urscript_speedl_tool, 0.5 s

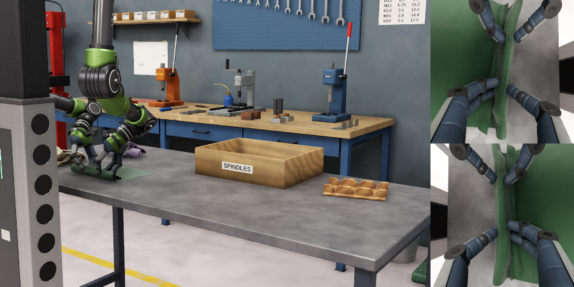R -399 431 1881, -45 89 10, 59 21 78, 16, tips 0 -16 143, 12 16 145, -12 20 146. L -476 432 1946, 23 89 -40, -58 -20 -79, 15, tips 0 15 142, 12 -13 143, -12 -21 146. Base. Camera 458, 0 17 99, 100 0 0

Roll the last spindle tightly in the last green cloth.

speedl(in_tool([0.000, 0.000, 0.000, 0.00, 0.00, 0.00]), a=5) # right
rq_move(216) # right
set_thumb([0.000, -0.012, 0.005]) # right
set_index([0.000, 0.007, 0.002]) # right
set_middle([0.000, 0.010, 0.003]) # right
speedl(in_tool([0.000, -0.001, 0.000, 0.00, 0.00, 0.00]), a=5) # left
rq_move(224) # left
set_thumb([0.000, 0.039, 0.020]) # left
set_index([0.000, -0.031, 0.014]) # left
set_middle([0.000, -0.028, 0.012]) # left
set_base([0.000, 0.000, 0.000])
